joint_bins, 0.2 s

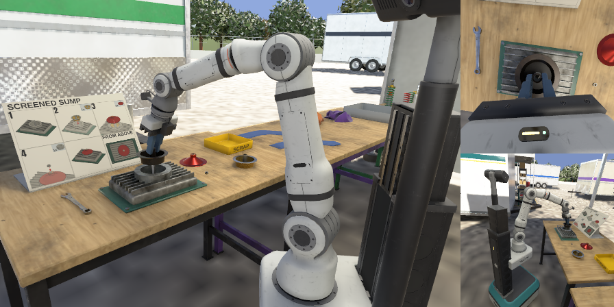R joints 29 9 102 0 49 0, 528 -263 141, 31 -18 -93, -49 -87 1, 19. Torso joints 302. Base. Camera 213 685 461, 7 -94 -32, -100 -8 3

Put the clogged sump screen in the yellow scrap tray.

130 126 118 129 140 125 0 128 128 128 128
